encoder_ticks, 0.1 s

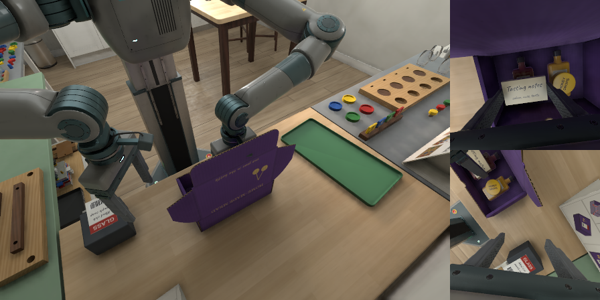R joints 94 50 -105 119 -94 77 -158, 523 -247 207, 0 1 -100, 74 -67 -1, 95. L joints 73 21 -101 105 -110 79 -95, 511 40 70, -1 1 -100, -4 -100 -1, 99. Torso joints 817. Base. Camera 877 -192 674, -58 32 -75, 53 85 -5
3112,2611,849,3401,976,2928,245,95,2883,2290,903,3245,801,2946,967,99,817,0,0,2048

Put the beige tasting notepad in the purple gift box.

3112,2611,849,3402,975,2928,245,95,2861,2286,890,3224,775,2926,960,89,817,0,0,2048
